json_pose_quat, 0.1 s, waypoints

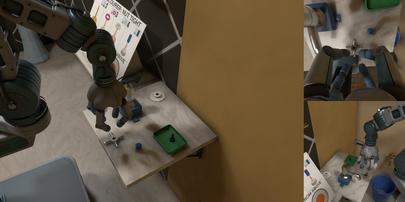R 387 -173 108, 0 0 -100, -72 -69 0, 38, tips 0 -28 158, 28 0 157, 0 28 157, -28 0 157. Camera 245 -700 705, 34 63 -69, 88 -47 1
{"arm": {"position": [0.387, -0.173, 0.108], "rotation": [0.000, -0.919, 0.394, 0.001], "gripper": 0.038, "thumb": [0.000, -0.028, 0.158], "index": [0.028, 0.000, 0.157], "middle": [0.000, 0.028, 0.157], "ring": [-0.028, 0.000, 0.157]}}

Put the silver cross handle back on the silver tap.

{"arm": {"position": [0.387, -0.173, 0.106], "rotation": [-0.001, -0.922, 0.387, -0.002], "thumb": [0.000, -0.029, 0.158], "middle": [0.000, 0.029, 0.157], "ring": [-0.029, 0.000, 0.157]}}
